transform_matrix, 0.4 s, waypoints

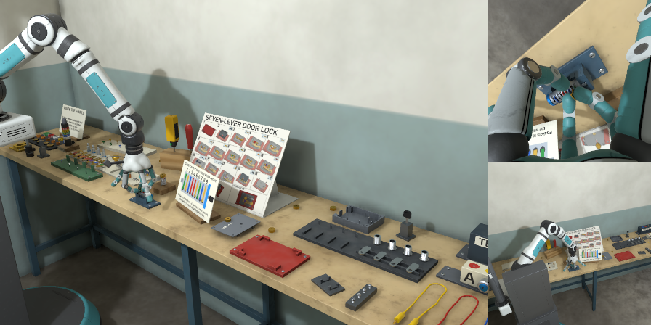R 268 -502 47, 0 0 -100, 99 -17 0, 11, tips 0 -14 132, 110 -35 132, 8 10 132, -8 11 132, -110 -35 132. Base. Camera -876 -1740 750, 77 53 -35, 55 -83 -5
matrix: 0.170 0.985 -0.001 0.268 0.985 -0.170 0.001 -0.502 0.001 -0.001 -1.000 0.047; gripper: 0.011; thumb: 0.000 -0.014 0.132; index: 0.110 -0.035 0.132; middle: 0.008 0.010 0.132; ring: -0.008 0.011 0.132; little: -0.110 -0.035 0.132
base: 0.000 0.000 0.000

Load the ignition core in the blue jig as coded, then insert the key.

matrix: 0.170 0.985 -0.001 0.268 0.985 -0.170 0.001 -0.502 0.000 -0.001 -1.000 0.047; gripper: 0.013; thumb: 0.000 -0.016 0.132; index: 0.113 -0.037 0.129; middle: 0.009 0.012 0.132; ring: -0.009 0.012 0.132; little: -0.113 -0.036 0.129
